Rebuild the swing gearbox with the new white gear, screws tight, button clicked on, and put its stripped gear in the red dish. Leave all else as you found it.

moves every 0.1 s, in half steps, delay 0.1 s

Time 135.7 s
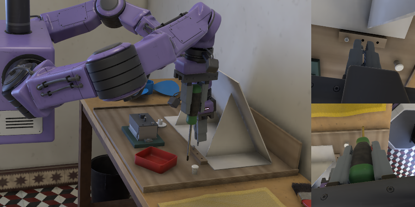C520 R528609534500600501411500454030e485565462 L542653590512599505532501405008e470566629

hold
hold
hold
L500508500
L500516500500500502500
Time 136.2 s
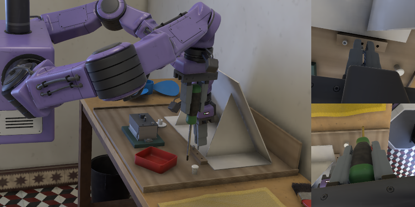C520 R528609534500600501411500454030e485565462 L542655590513599505533500406008e470567629

L500522500
L500520500
L500518502
L500516502
L500512500
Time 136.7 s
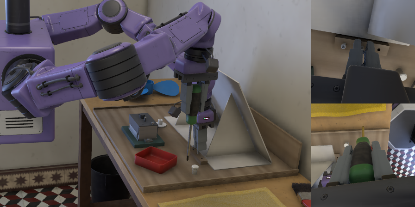C520 R528609534500600501411500454030e485565462 L542659590512599505533500406008e471570628

L500506500
hold
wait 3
L500504500
L500508500
hold
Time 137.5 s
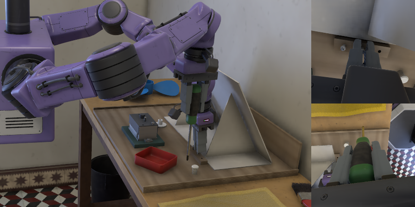C520 R528609534500600501411500454030e485565462 L543660590512599504533500406008e471571628

L500504500500500500510
hold
hold
hold
L498496500
